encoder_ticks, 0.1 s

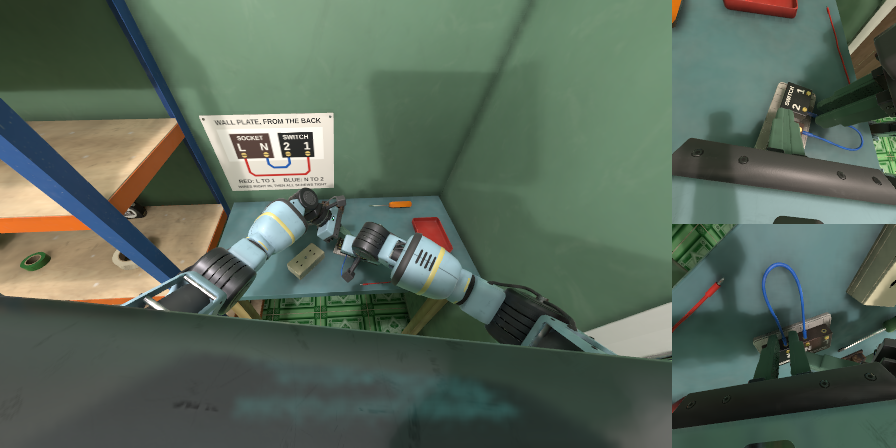R joints 51 15 -69 88 27 -77 -102, 480 -21 838, 40 11 -91, 18 96 20, 14. L joints 54 1 -32 41 70 -74 -83, 540 -1 844, -4 -72 -69, -100 6 0, 0. Torso joints 519. Base. Head 5 49. Camera 84 7 1441, 65 6 -75, 9 -100 0
2629,2216,1262,3045,2360,1177,883,14,2658,2058,1678,2514,2844,1212,1099,0,519,0,0,2048,2109,2606

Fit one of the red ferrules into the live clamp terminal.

2631,2216,1284,3044,2391,1163,894,14,2658,2056,1675,2506,2839,1216,1099,0,519,0,0,2048,2109,2606
